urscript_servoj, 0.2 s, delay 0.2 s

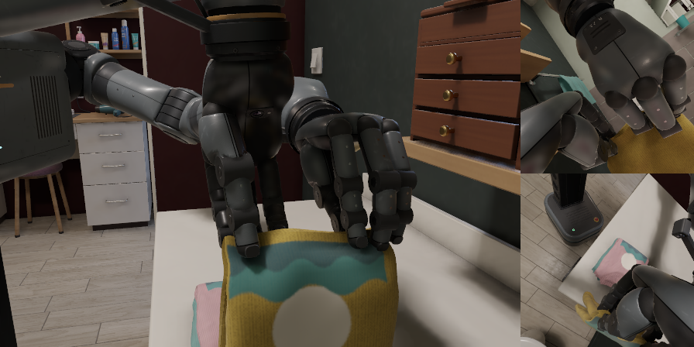R joints 59 75 -40 102 94 -101 -69, 561 -348 188, 22 -52 -82, -24 79 -57, 2, tips 14 36 124, 24 53 125, 6 55 125, -13 48 121. L joints 72 2 -52 61 64 -23 -1, 649 -318 187, 23 -61 -76, -36 67 -65, 0, tips 17 -37 123, 24 -53 126, 6 -53 127, -13 -47 121. Torso joints 544. Base. Camera 619 -633 310, -15 96 -24, 99 15 -1
servoj([1.0348, 1.3065, -0.7024, 1.7813, 1.6368, -1.7660, -1.1992]) # right
rq_move(250) # right
set_thumb([0.014, 0.036, 0.124]) # right
set_index([0.024, 0.053, 0.125]) # right
set_middle([0.006, 0.055, 0.125]) # right
set_ring([-0.013, 0.048, 0.121]) # right
servoj([1.2587, 0.0322, -0.9067, 1.0701, 1.1102, -0.3985, -0.0179]) # left
rq_move(254) # left
set_thumb([0.017, -0.037, 0.123]) # left
set_index([0.024, -0.053, 0.126]) # left
set_middle([0.006, -0.053, 0.127]) # left
set_ring([-0.013, -0.047, 0.121]) # left
set_torso([0.544])
set_base([0.000, 0.000, 0.0000])

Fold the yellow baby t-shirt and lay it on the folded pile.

servoj([1.0220, 1.3090, -0.7043, 1.7871, 1.6296, -1.7529, -1.1985]) # right
rq_move(255) # right
set_thumb([0.023, 0.080, 0.100]) # right
set_index([0.022, 0.028, 0.112]) # right
set_middle([0.006, 0.042, 0.118]) # right
set_ring([-0.012, 0.042, 0.118]) # right
servoj([1.2523, 0.0302, -0.9098, 1.0618, 1.1189, -0.3896, -0.0318]) # left
rq_move(255) # left
set_thumb([0.023, -0.076, 0.101]) # left
set_index([0.022, -0.023, 0.111]) # left
set_middle([0.006, -0.037, 0.117]) # left
set_base([0.000, 0.000, -0.0001])
